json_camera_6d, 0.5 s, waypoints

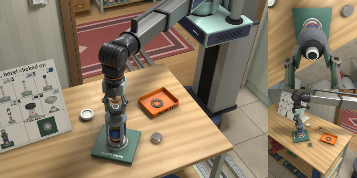R -65 68 1156, -1 75 66, 98 15 -16, 47. Camera 1021, 1 -75 -66
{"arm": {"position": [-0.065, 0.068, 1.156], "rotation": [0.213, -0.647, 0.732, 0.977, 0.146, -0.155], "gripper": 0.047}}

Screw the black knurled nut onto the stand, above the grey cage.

{"arm": {"position": [-0.065, 0.068, 1.157], "rotation": [0.231, -0.644, 0.729, 0.973, 0.158, -0.168], "gripper": 0.058}}
